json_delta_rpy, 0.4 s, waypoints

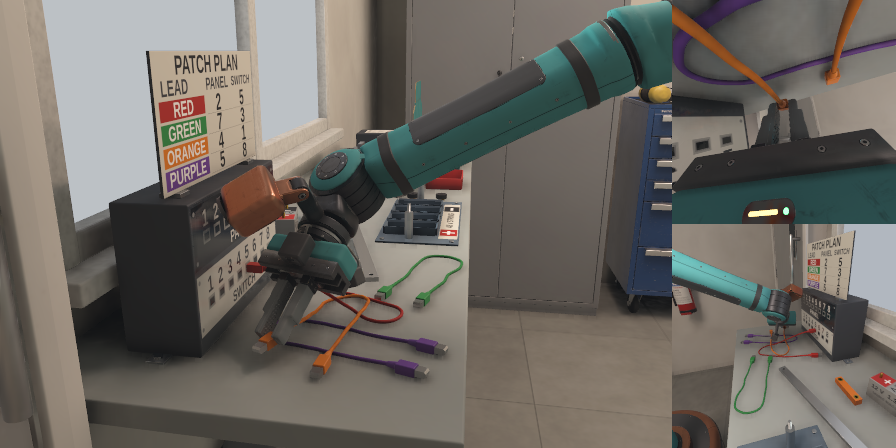R 679 118 36, 34 71 -62, -90 43 1, 14. Camera 526 750 349, 11 -95 -27, -99 -11 -2

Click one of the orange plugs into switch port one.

{"arm": {"position": {"x": -25.0, "y": -1.8, "z": 17.3}, "rotation": {"roll": -6.5, "pitch": 2.9, "yaw": -16.5}, "grip": 0.00}}
